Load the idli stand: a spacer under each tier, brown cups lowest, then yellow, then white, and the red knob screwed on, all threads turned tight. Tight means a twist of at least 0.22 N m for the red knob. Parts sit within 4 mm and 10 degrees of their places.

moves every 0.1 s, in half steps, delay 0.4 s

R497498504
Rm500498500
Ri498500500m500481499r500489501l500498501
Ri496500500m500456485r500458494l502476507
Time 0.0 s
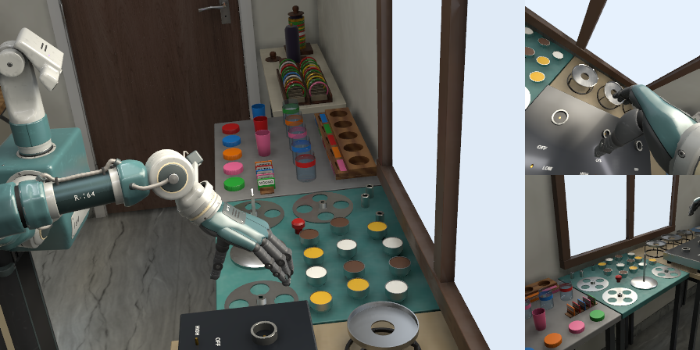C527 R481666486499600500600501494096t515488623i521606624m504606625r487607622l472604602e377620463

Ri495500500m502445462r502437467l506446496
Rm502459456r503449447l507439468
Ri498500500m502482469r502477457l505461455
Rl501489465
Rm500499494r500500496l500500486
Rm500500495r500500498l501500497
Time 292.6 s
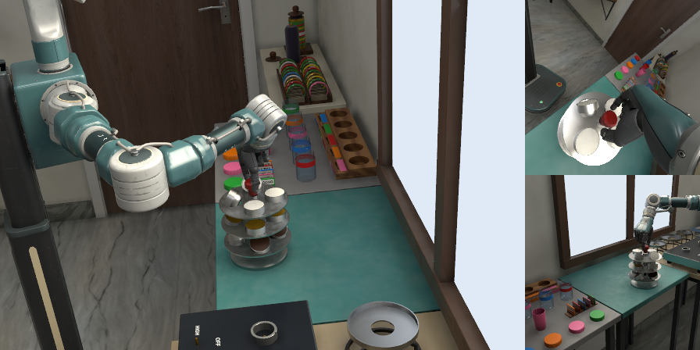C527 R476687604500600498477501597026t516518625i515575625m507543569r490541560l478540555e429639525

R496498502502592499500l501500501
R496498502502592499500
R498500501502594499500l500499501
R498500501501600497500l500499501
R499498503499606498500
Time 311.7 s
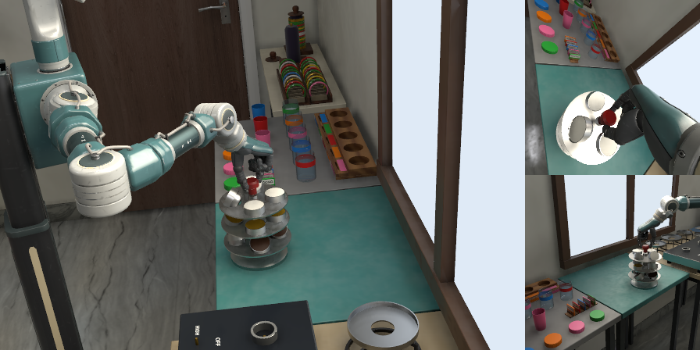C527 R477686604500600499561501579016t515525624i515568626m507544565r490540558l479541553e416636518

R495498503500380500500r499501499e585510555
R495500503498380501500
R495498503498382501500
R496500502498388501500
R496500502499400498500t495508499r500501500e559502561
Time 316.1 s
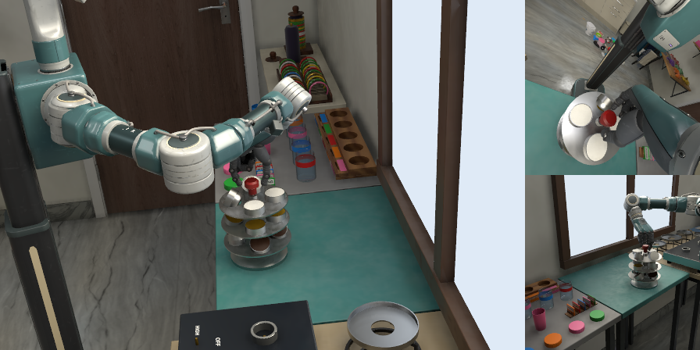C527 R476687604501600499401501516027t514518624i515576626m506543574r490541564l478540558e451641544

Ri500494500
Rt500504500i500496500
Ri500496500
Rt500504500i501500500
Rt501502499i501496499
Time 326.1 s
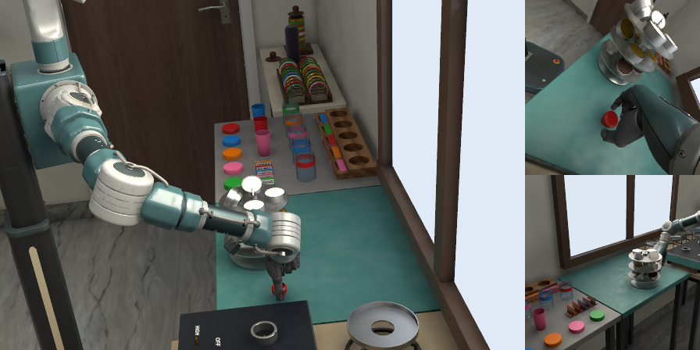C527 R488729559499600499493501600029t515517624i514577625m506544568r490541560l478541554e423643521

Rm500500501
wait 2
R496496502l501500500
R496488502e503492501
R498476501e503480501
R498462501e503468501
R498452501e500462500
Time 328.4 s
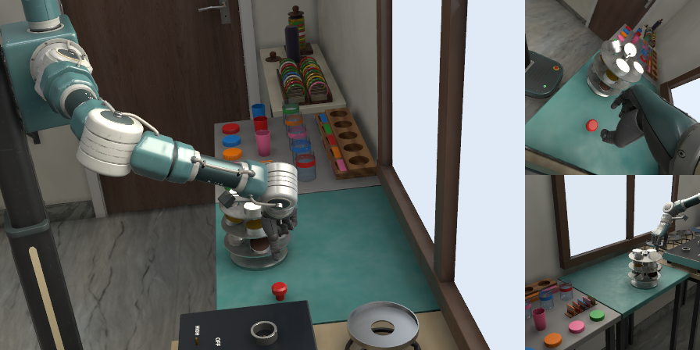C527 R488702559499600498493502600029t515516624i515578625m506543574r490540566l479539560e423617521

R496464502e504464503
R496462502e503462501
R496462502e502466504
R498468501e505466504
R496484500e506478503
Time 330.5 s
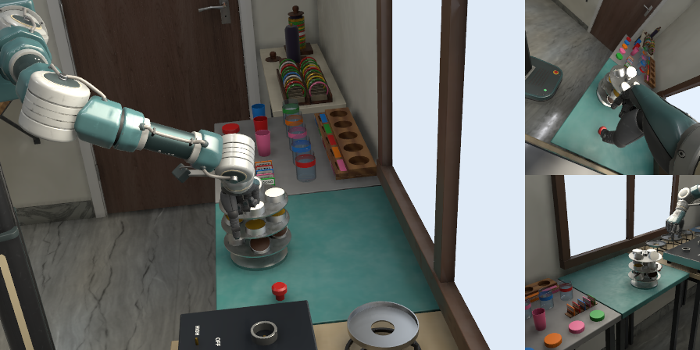C527 R467684551499600498493502600029t515516624i515578625m506543574r490540566l479539560e403597514

hold
hold
R491496500
hold
hold
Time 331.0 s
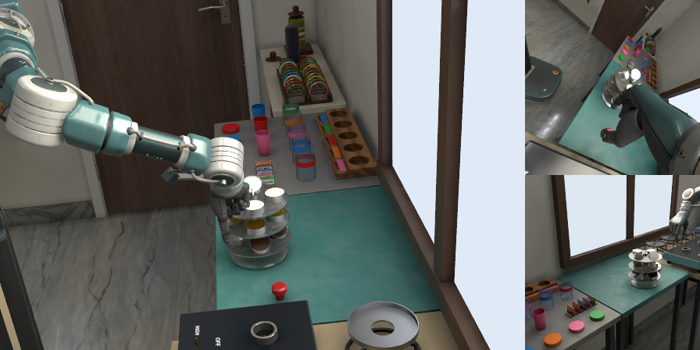C527 R465684551499600498493502600029t515516624i515578625m506543574r490540566l479539560e400598513

hold
hold
R497488515502500499500
R494478532505502497500t500497500i500503500
R494476557504506486500t500494500i500506500
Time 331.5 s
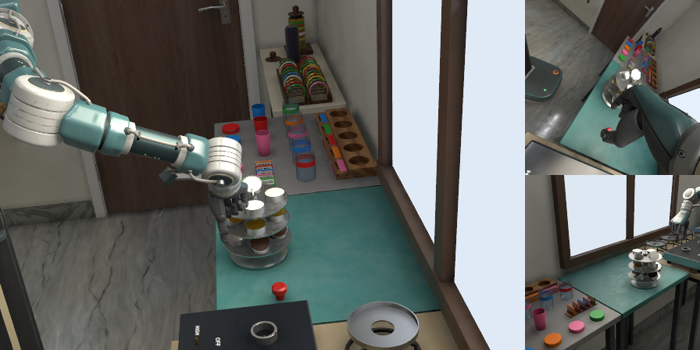C527 R464684550499600498493502600029t515516624i515578625m506543574r490540566l479539560e399598513

R491482577502510474500
R487490591500514462500
R487496591500516457500
R488498576500514462500
R492500558499512469500
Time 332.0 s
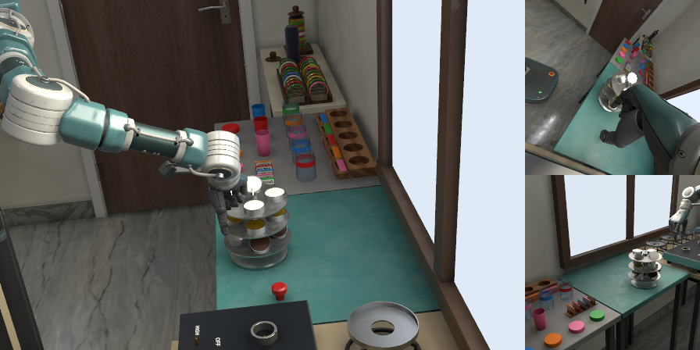C527 R464681556502600500495500600033t515514624i515581625m506543574r490540566l479539560e398597512

R493502547499510471500
R493502547498510474500
R491502543497508477500
R492502540499506480500
R491504534498506483500
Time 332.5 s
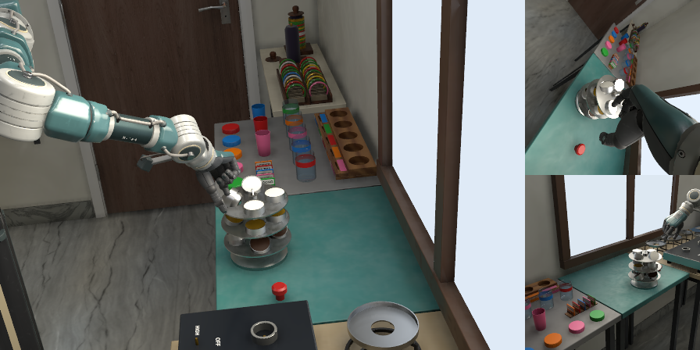C527 R463680575532595497506501600038t515510624i515584625m506543574r490540566l479539560e393594509

R492504531499506485500
R492504531497506486500
R494502532498506483500
R495506543496508480500
R495510559495510473500
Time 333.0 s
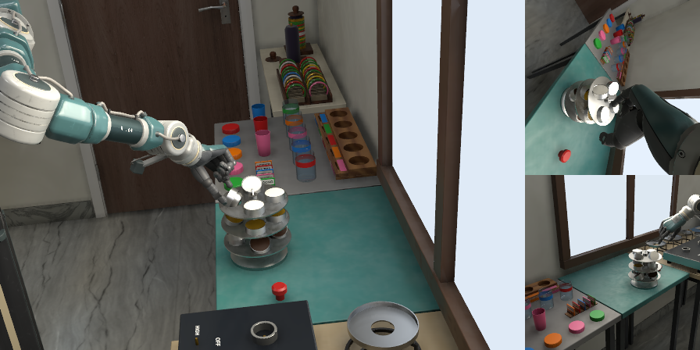C527 R463681585549587493513501599038t515510624i515584625m506543574r490540566l479539560e394595510

R494512571495510469500
R496510561497508472500
R495510541498506483500
R497508520498504492500
R496504509498502496500
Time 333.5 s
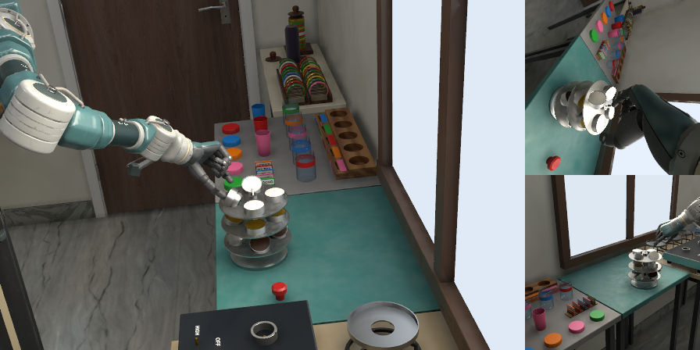C527 R462682594561578487519501598038t515510624i515584625m506543574r490540566l479539560e399602513

hold
hold
hold
hold
hold
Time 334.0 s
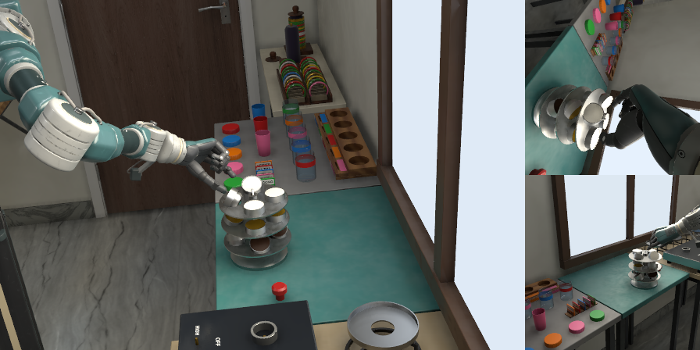C527 R462684603571569482524500597038t515510624i515584625m506543574r490540566l479539560e404612518

R498500501
R499504503497500499500
R499508503496500500500
R498510505
R498510505
R497510504
R498510501
R498510501
R499512503
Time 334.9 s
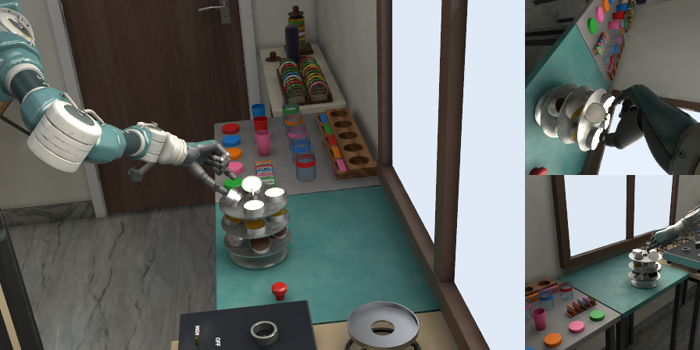C527 R462686603571568481524502597038t515510624i515584625m506543574r490540566l479539560e405613519

R497512504
R497510504
R496510502
R498510501
R498510501
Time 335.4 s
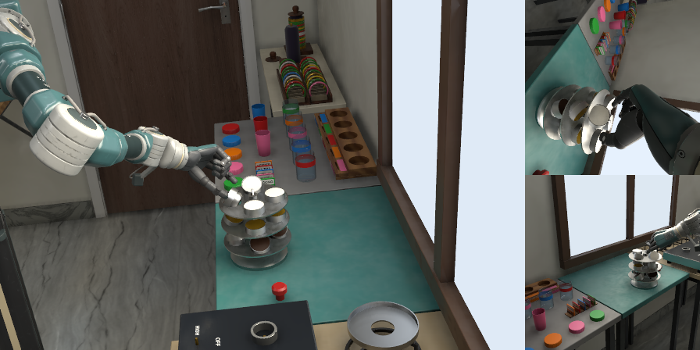C527 R463689604571568481524502597038t515510624i515584625m506543574r490540566l479539560e405615520

R498510501
R496510502
R496510502
R498510501
R498508501
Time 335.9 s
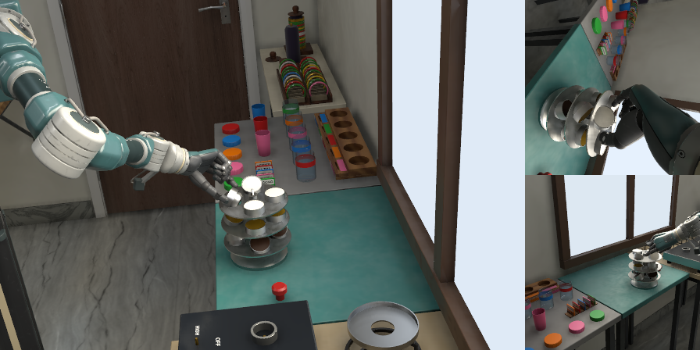C527 R463692604571568481524502597038t515510624i515584625m506543574r490540566l479539560e406617520

hold
R497500504
Rt500503500i500499500
Rt500507500i500495500
Rt500506500
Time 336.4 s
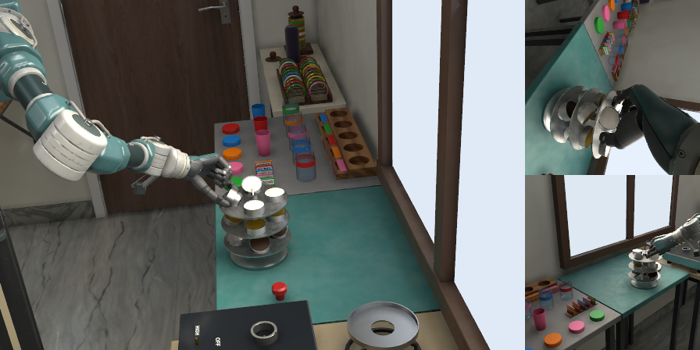C527 R463694604571568481525502597038t515510624i515584625m506543574r490540566l479539560e406618521

Rt500504500i500495500
Rt500498500i500495500
Ri500495500
Ri500495500
Rt500503500i500498500
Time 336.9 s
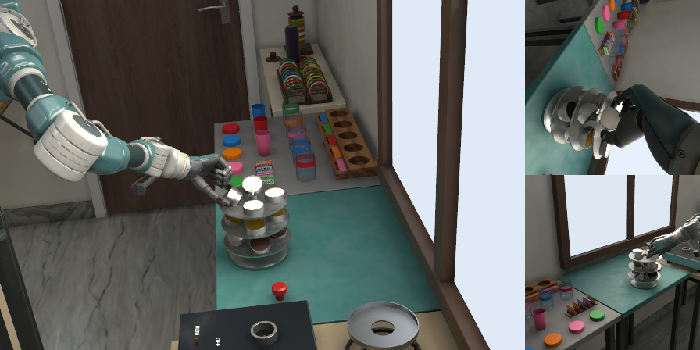C527 R463695604571568481524502597031t515516624i515579625m506543574r490540566l479539560e406619521

Rt500509499i500495499m500500498r500500498l500500498
Rt501513498i501491498m500500497r500500497
Rt501512499i501490498m500500497l501500497
Rt501512499i501488498m500500497r500500497
Rm500500497r500500497l501501497
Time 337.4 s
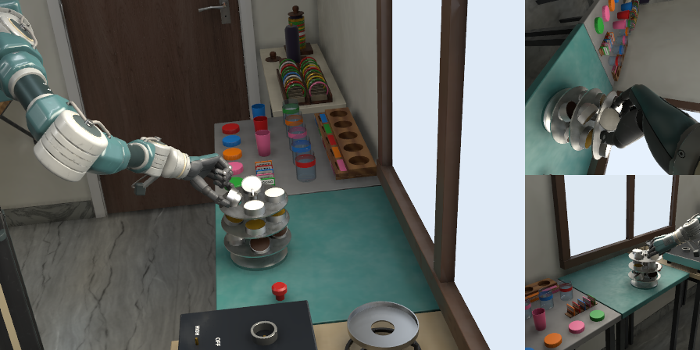C527 R463695604571568481524502597030t515514624i515575626m506543574r490540566l479539560e406619521

Rm500500497
Rm500500497r500500497l500500498
Rm500500497l500500498
Rm500500497r500501497l500500498
hold
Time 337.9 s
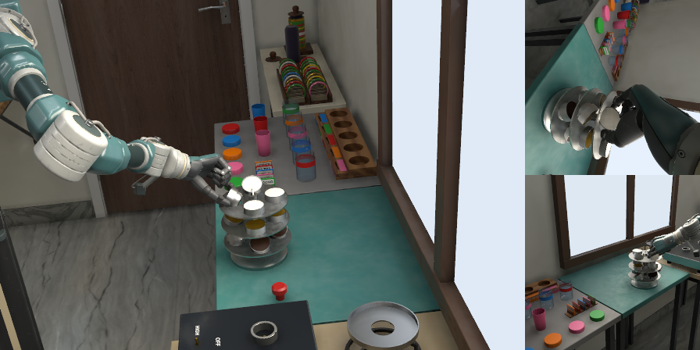C527 R463695604571568481524502597028t515516624i515574625m506544569r490540561l479540555e406619521

Rm500500497r500501498l500501498
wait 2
R498496501t500511498m500502499r500501499l500501499
hold
R498494501
R498494501r499501499
R498492501
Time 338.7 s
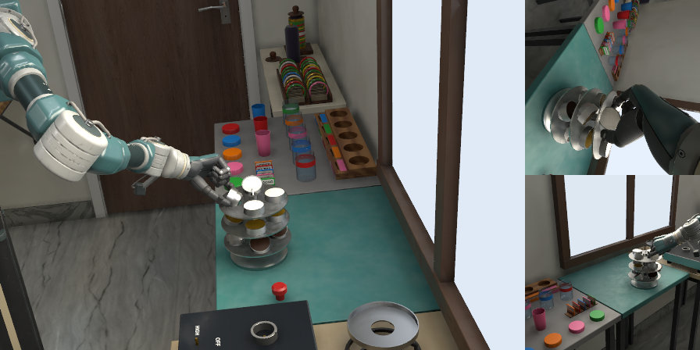C527 R463695604571568481524502597028t515516624i515574625m506544563r490541557l478541551e406619521

R498492501
R496492502
R498492501
R498492501
R498492501
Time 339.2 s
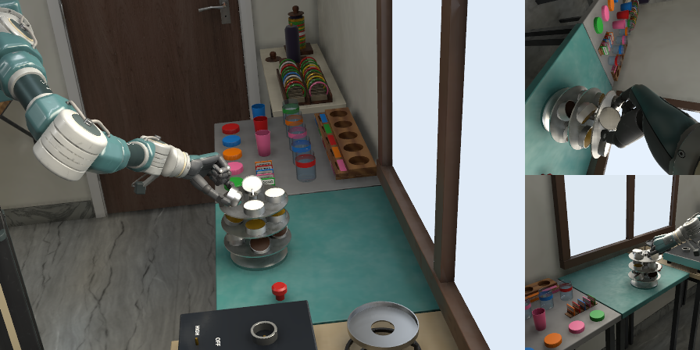C527 R463694604571568481524502597029t515516624i515574625m506546563r490543556l478542551e406618521

hold
hold
hold
R498496501
R497494499
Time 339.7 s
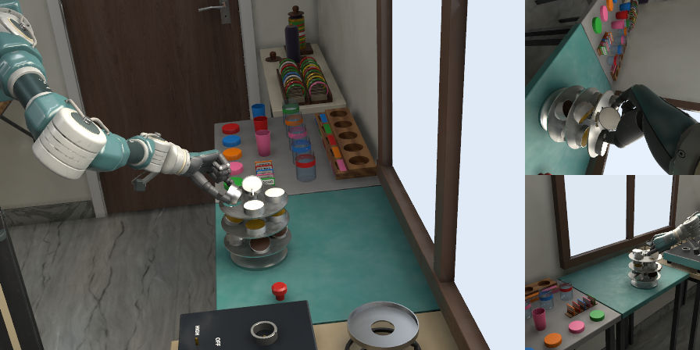C527 R463692604571568481524502597029t515516624i515574625m506546563r490543556l478542551e406617521

R498492501502500504500
R496492502502500508500
R498490501502500512500
R498490501504500516500
R500490500507500521500
R503490501508500523500
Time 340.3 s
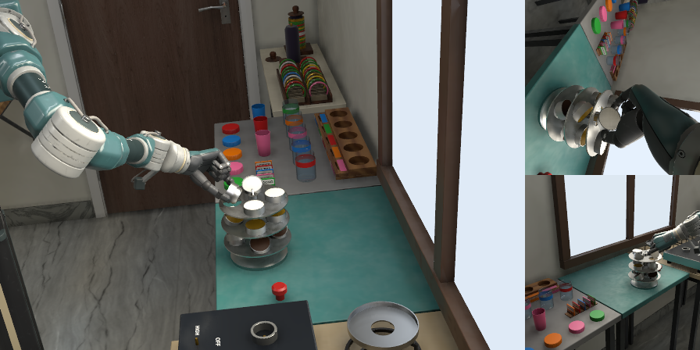C527 R463691604569569481525502597029t515516624i515574625m506546563r490543556l478542551e406616520

R504490498509500525500
R502492499508500528500
R502492499509500529500
R503492501510500531500
R503492501510500533500
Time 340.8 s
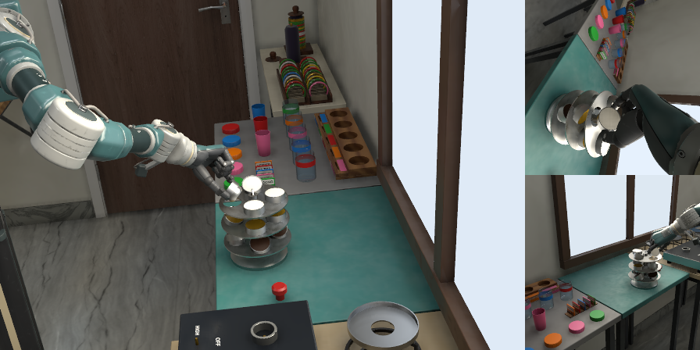C527 R463689604557581485524501597029t515516624i515574625m506546563r490543556l478542551e406612519

R502494499509500534500
R502494499509500534500
R503496501511500535500e519480510
R503496501511502535500
R503498501510502533500
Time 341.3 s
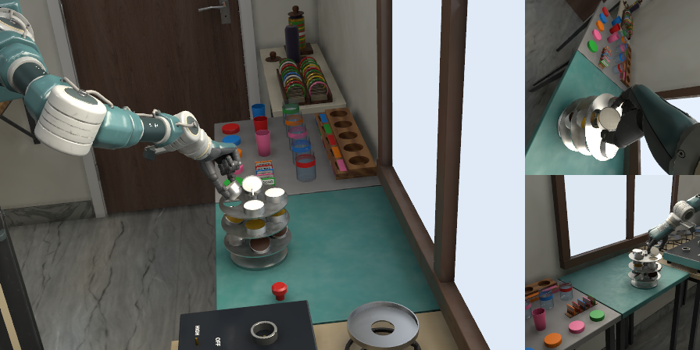C527 R464688604534594492524500597029t515516624i515574625m506546563r490543556l478542551e409606519

R498498501508500532500
R500498500510500531500
R501498502509500529500
R501500502508500528500
R501498502508500523500
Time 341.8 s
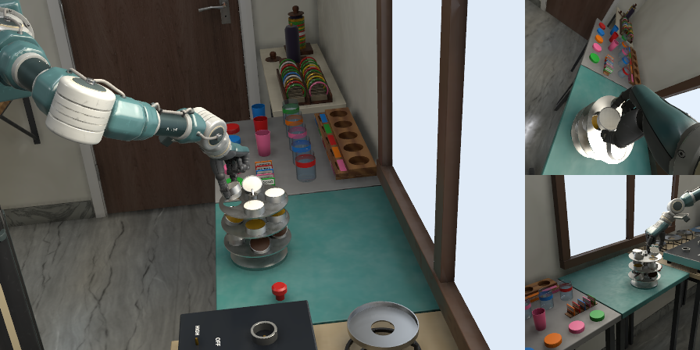C527 R464688603506600500525498597029t515516624i515574625m506546563r490543556l478542551e413603522

R501498502507500521500
R498498501505500518500
R498498501504500516500
R498500501
hold
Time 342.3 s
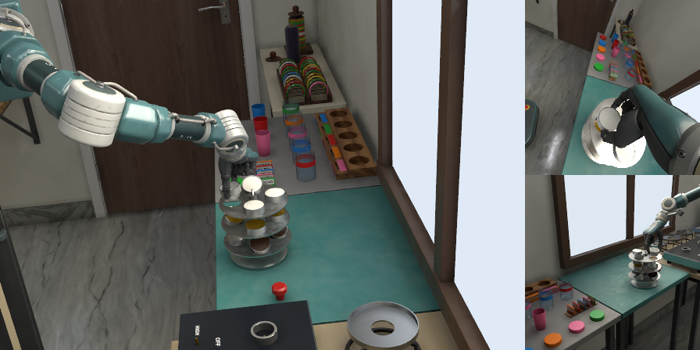C527 R464688603483598507525497597029t514516624i515574625m506546563r490543556l478542551e416606525

hold
hold
hold
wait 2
R498500501
R498504501498500501500
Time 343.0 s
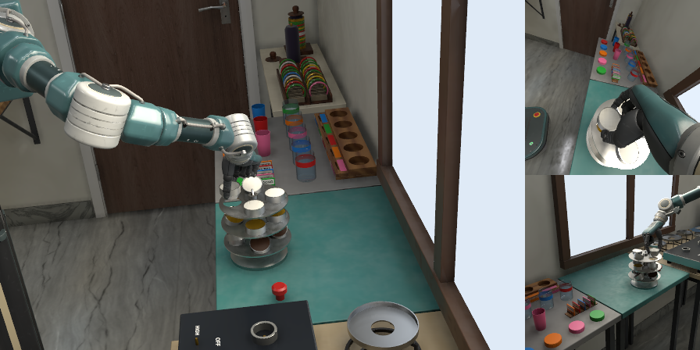C527 R464688604474596510525497597029t514516624i515574625m506546563r490543556l478542551e418608527

R498508501
R498510501
R498510501
R499510503
R497510504
R496510502
R496510500
R497510499
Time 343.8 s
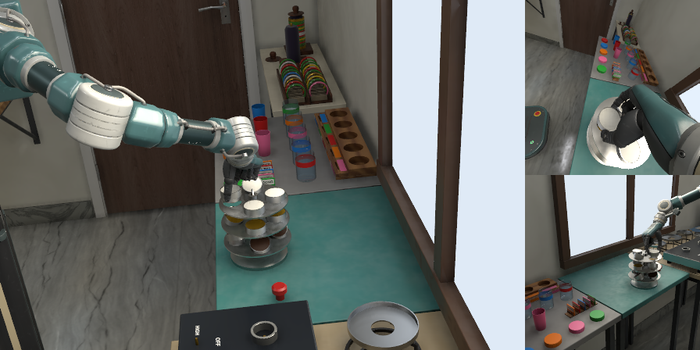C527 R464690603473596509525498597029t514516624i515574625m506546563r490543556l478542551e419609528

R497508499
R499506498
R498504496t501506499i501494499
Rt501500500i500499500
Rt500499500i500501500
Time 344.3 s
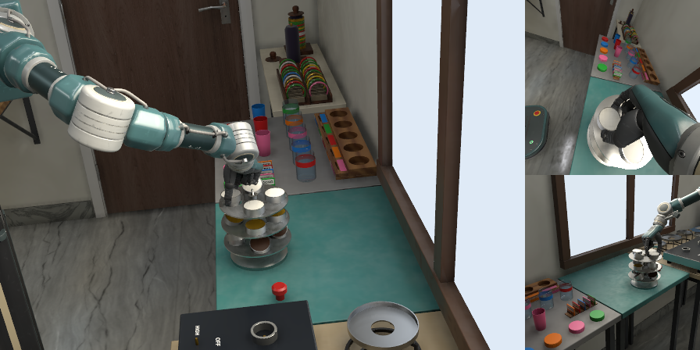C527 R464694603473596509525498597029t514516624i515574625m506546563r490543556l478542551e419610529

Rt500499500i500502500
Rt500498500i500502500
Rt500497500i500503500
Rt500495500i500507500m500499504r500500503l500499503
Rt500497500m500499506r500499503
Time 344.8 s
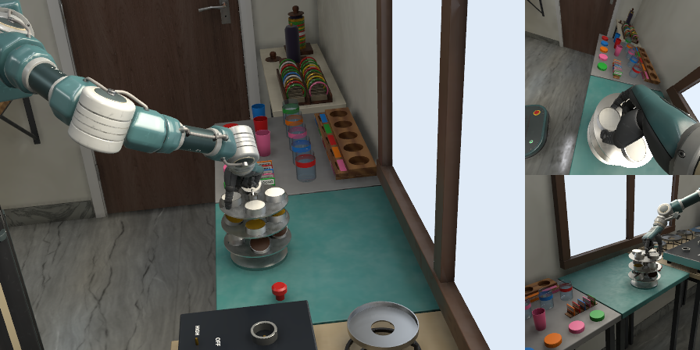C527 R465695603473596509525498597031t515514624i515575625m506546563r490543556l478542551e419611529

Rm500500506r500498507l501498506
Rm500500506r500499504l501499504
Rm500499505l500500503
Rm500499504r500500502l500500502
hold
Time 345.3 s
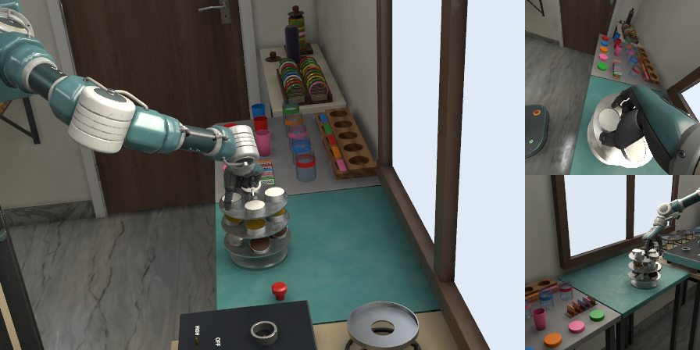C527 R465695603474596509525498597038t515510624i515582625m506545566r490542558l478541553e419611529

Rm500500501r500500502
Rm500500501r500500502l501500501
Rl501500501
hold
R498496501r500499501
R501482502498502501500
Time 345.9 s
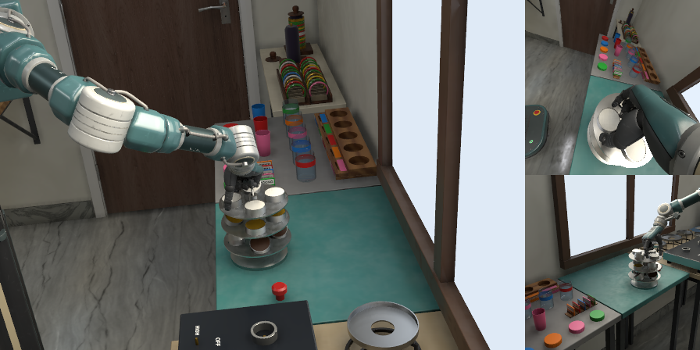C527 R465695603474596509525498597039t515510624i515583625m506544574r490541565l478539559e419611529

R506464503496510502500
R509456504496528502500e491468482
R510458506498548501500
R511464508501562502500
R512468510501566502500
R513474511501560502500
R512480514501554502500
